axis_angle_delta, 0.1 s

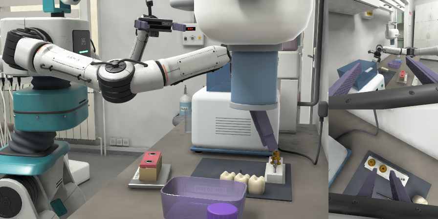R 697 -253 922, 37 6 -93, 17 -99 0, 36. L 395 175 1230, 35 -93 -7, -93 -35 7, 128. Base. Camera 512 -1358 1203, -8 98 -17, 100 8 -1

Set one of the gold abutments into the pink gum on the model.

right position: 0.3 0.0 -0.6; rotation: -0.17 -0.95 0.27 0.1
left position: 0.0 0.0 0.0
base: 0.0 0.0 0.0
